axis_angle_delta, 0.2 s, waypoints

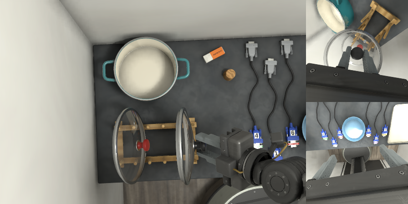R 457 -110 284, 0 0 -100, 0 -100 0, 110. L 520 275 217, 36 55 -75, -91 5 -41, 29. Camera 582 375 974, 7 -2 -100, -20 -98 0

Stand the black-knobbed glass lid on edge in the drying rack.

right position: 0.0 0.0 0.0
left position: 0.0 -0.1 -0.2; rotation: -0.10 -0.80 0.59 0.1; gripper: 0.0
